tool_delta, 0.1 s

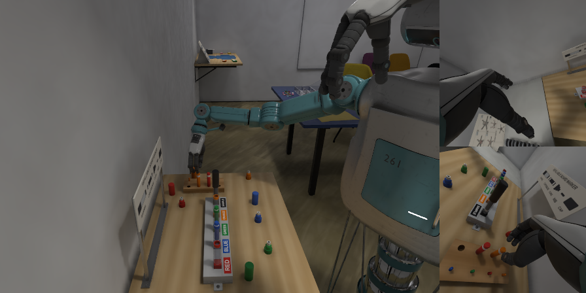R -92 554 971, 0 100 0, -34 0 -94, 27, tips 15 26 124, 24 67 125, 6 68 125. L 189 82 382, 0 100 0, 85 0 53, 96, tips 15 12 123, 21 -106 124, 4 -106 125. Base. Camera 1465, 0 43 90, 100 1 0

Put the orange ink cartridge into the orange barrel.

R501501511500500500495t500504500i500497500m500496500 L500500500 B500500500
